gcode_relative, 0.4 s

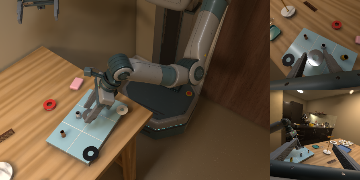R 593 -327 1121, 74 67 -7, 67 -74 3, 128. L 755 4 904, 34 -40 -85, -76 -65 0, 58. Camera 1127 426 1669, -56 -32 -76, -50 87 0

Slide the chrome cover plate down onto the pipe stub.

T1 G91 G1 X0.1 Y-0.4 Z-0.1
T2 G91 G1 X2.0 Y-45.5 Z-19.7 A0.0 B-0.3 C-2.8 S48.7
